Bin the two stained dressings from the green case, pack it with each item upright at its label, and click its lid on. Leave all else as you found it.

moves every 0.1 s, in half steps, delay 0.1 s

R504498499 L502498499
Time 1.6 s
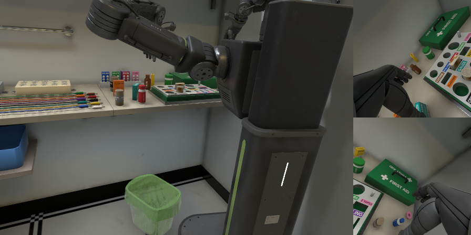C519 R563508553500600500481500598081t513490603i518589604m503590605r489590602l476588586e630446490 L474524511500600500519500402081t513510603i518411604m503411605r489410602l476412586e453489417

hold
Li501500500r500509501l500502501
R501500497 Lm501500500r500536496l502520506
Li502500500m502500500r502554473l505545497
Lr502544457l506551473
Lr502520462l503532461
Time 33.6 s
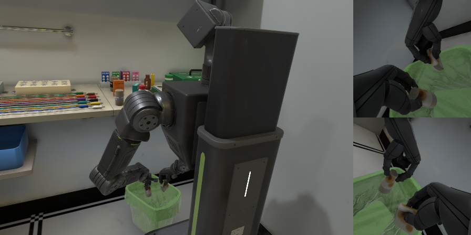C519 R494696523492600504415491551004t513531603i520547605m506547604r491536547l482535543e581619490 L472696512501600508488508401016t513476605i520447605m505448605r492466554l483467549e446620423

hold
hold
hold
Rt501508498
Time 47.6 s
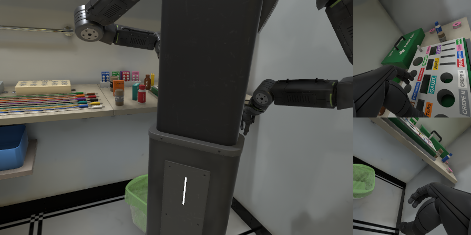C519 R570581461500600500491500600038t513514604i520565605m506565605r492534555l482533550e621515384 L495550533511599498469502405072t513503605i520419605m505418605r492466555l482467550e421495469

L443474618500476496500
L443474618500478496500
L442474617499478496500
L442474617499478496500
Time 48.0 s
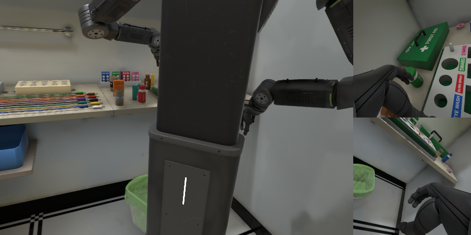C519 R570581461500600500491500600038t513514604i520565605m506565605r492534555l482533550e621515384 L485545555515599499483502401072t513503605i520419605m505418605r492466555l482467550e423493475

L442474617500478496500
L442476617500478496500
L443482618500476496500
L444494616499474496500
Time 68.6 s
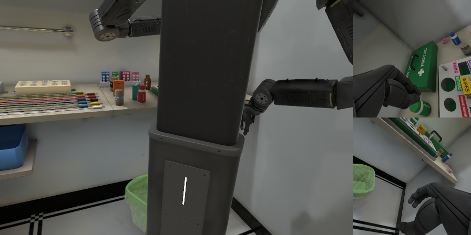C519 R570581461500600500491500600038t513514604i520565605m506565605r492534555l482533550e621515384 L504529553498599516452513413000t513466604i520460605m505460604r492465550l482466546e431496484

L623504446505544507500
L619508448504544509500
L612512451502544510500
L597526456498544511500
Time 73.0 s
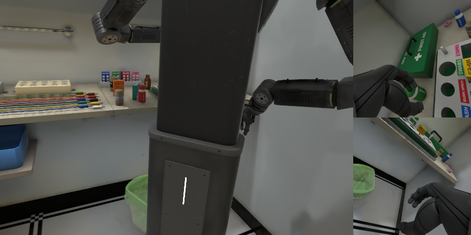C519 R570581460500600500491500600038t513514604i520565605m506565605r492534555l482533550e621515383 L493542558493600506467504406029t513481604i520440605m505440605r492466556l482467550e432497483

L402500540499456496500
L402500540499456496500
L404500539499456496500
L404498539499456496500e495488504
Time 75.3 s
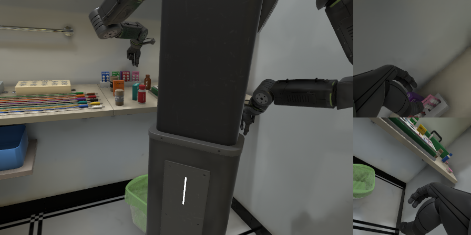C519 R570581461500600500491500600038t513514604i520565605m506565605r492534555l482533550e621515383 L443542579500600500544500410029t513481604i520440605m505440605r492466556l482467550e430493485

L500510496t500495500i500505500m500505500
L500528496
L500546496i500505500m500505500
L499554498t500496500i500505500m500505500
L499544498501500502500i500505500m500505500
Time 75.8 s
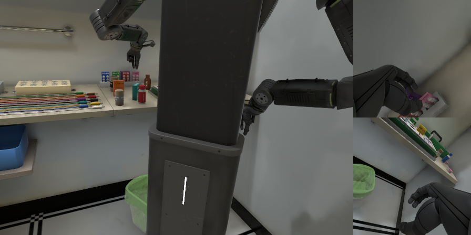C519 R570581460500600500491500600038t513514604i520565605m506565605r492534555l482533550e621515383 L443547579500600500544499410020t513477604i520445605m505445605r492466556l482467550e431494485

Lt500497500i500505500m500505500
Lt500496500i500505500m500505500
L501500497t500496500i500505500m500505500
Lt500496500i500505500m500505500
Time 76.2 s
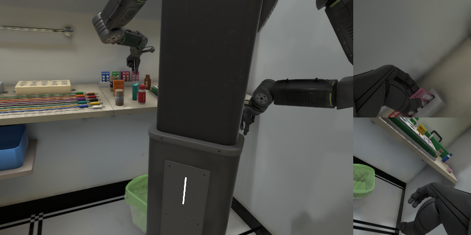C519 R570581461500600500491500600038t513514604i520565605m506565605r492534555l482533550e621515383 L443553579500600500544500410010t513473604i520451605m505451605r492466556l482467550e433496485

Lt500496500i500506500m500505500
Lt500496500m500504500
Lt500496500
Lt500496499i499503499m500502499
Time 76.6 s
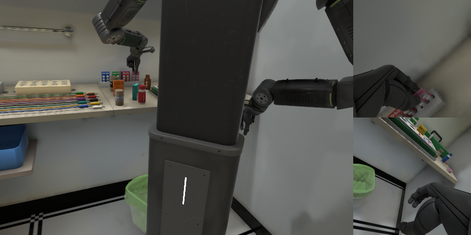C519 R570581461500600500491500600038t513514604i520565605m506565605r492534555l482533550e621515383 L443553579500600500544500410001t513470605i521456606m505456606r492466556l482467550e433497485

Lt501491497i498504498m500504498r500500498l501500498
Lt501488495i498506497m499505496
Lr500500497
Lt501487496i498507498m499507497l500500498
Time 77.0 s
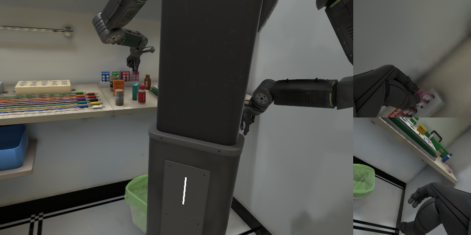C519 R570581461500600500491500600038t513514604i520565605m506565605r492534555l482533550e621515383 L443553579500600500544500410000t513468604i520457606m506457605r492466554l482467549e433497485

Lt501488496r500500498
Lr500500498l500500498
hold
Lr500500498l500499498
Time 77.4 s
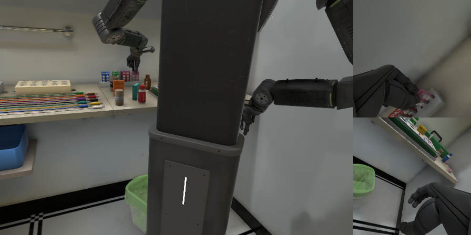C519 R570581461500600500491500600038t513514604i520565605m506565605r492534555l482533550e621515383 L443553579500600500544500410000t513468605i520457606m505457606r492466552l482467547e433497485

hold
L501482497r500500498l500499498
L501454497
L503422497504506499500
L506402493507516497500r499499499l500499499
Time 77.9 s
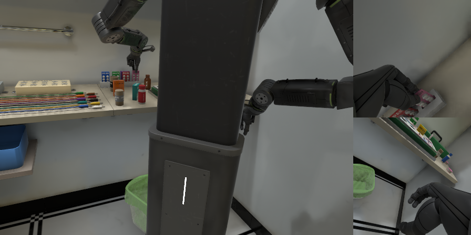C519 R570581461500600500491500600038t513514604i520565605m506565605r492534555l482533550e621515383 L443550579500600500544500410000t513468605i519458606m505458606r492466549l482466544e433496485

L518400487511528496500
L534412478513536495500
L559434471512542498500r500499499
L580456463511544500500e469470482
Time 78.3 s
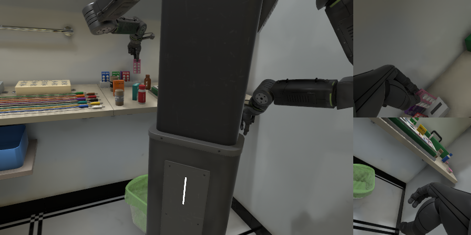C519 R570581460500600500491500600038t513514604i520565605m506565605r492534555l482533550e621515383 L446534577502600506531505405000t513468605i519458606m505458606r491465548l482465543e425489482

L601474455508546503500
L614490450507546506500
L622498445505546509500
L626502443505546509500
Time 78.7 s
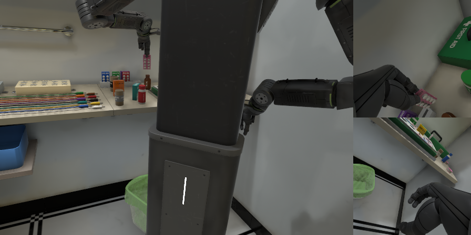C519 R570581461500600500491500600038t513514604i520565605m506565605r492534555l482533550e621515384 L462528571502599511504511401000t513468605i519458606m505458606r492465547l482465543e421485479

L626504443505546507500
L627504445505546507500
L627504445505546507500
L627502445504546509500
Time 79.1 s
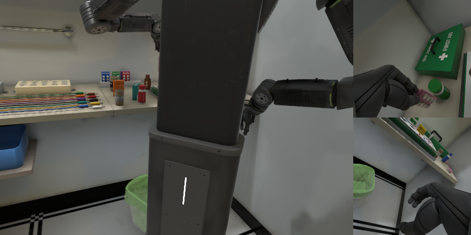C519 R570581461500600500491500600038t513514604i520565605m506565605r492534555l482533550e621515384 L484528562500599514476513404000t513468605i519458606m505458606r492465547l482465543e424490480

L624502444505546509500
L624502444505546509500
L624502444505544507500
L625502446505544507500
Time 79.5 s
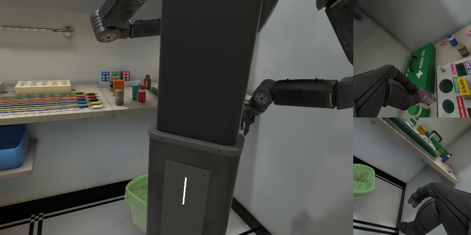C519 R570581461500600500491500600038t513514604i520565605m506565605r492534555l482533550e621515384 L506529552498599517450514415000t513468605i519458606m505458606r492465547l482465543e432497484

L623504446503546507500
L617508449504546509500
L606518453500546511500
L589532459496544512500
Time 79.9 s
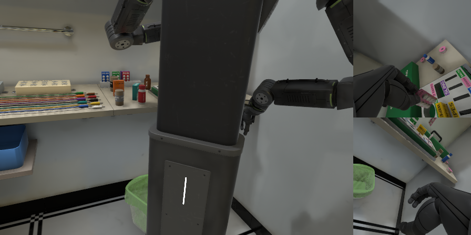C519 R570581461500600500491500600038t513514604i520565605m506565605r492534555l482533550e621515383 L528530543498598520428512432000t513468605i519458606m505458606r492465547l482465543e444502489

L566544470494538513500
L540554482492532514500
L520548490494522511500i499505498r500499499
hold
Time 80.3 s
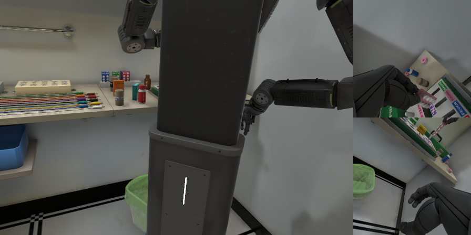C519 R570581460500600500491500600038t513514604i520565605m506565605r492534555l482533550e621515383 L541538538494598518413504452000t513468605i519458606m505458606r492465547l482465543e454505493

hold
hold
hold
hold
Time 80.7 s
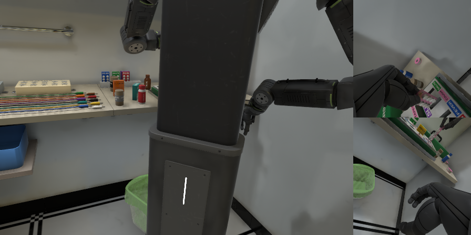C519 R570581460500600500491500600038t513514604i520565605m506565605r492534555l482533550e621515383 L542541537492598517410500456000t512469605i520459605m505458606r492464547l482465543e455505494

Lt501486495i500503499
L497500499
hold
L497500499
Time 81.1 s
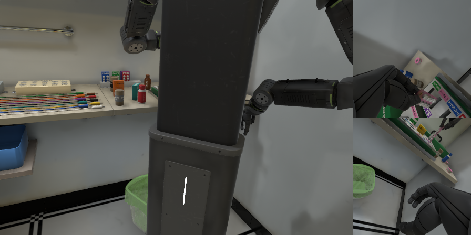C519 R570581460500600500491500600038t513514604i520565605m506565605r492534555l482533550e621515383 L542541537493598516410501456000t512469605i520458605m505458606r492464547l482465543e455505494

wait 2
L500500500499496503500
L504504500497490503500
L507506502498488505500
hold
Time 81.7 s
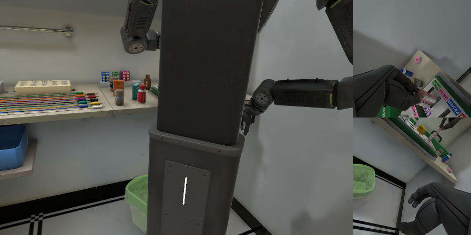C519 R570581460500600500491500600038t513514604i520565605m506565605r492534555l482533550e621515383 L542542538491598515411499454000t512469605i521458605m505458606r492464547l482465543e456505494

hold
L499502498
L499506496
Le499496503
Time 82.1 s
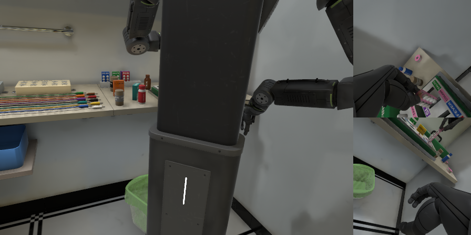C519 R570581460500600500491500600038t513514604i520565605m506565605r492534555l482533550e621515383 L543542538489598515413498451000t512469605i521458605m505458606r492464547l482465543e458506494

L501506497
L501506497
L500506496
L497498499
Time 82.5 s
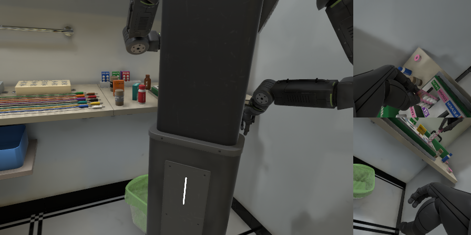C519 R570581460500600500491500600038t513514604i520565605m506565605r492534555l482533550e621515383 L543543538489598515413498451000t512469605i521458605m505458606r492464547l482465543e458506494

hold
hold
hold
L499500498
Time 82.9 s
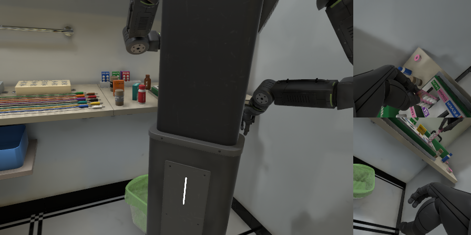C519 R570581461500600500491500600038t513514604i520565605m506565605r492534555l482533550e621515383 L543543538489598515413498451000t512469605i521458605m505458606r492464547l482465543e458505494

hold
L499498498t503486495m500507496
L499492498
L498488501
hold
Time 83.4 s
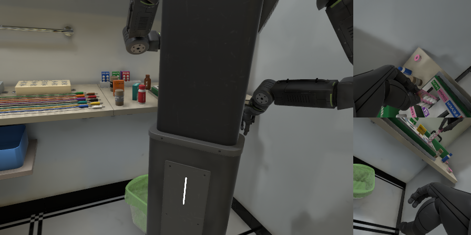C519 R570581460500600500491500600038t513514604i520565605m506565605r492534555l482533550e621515383 L543543538489598515413498451000t513469605i521458605m506458606r492464547l482465543e458505494

L499494498
hold
hold
hold
hold
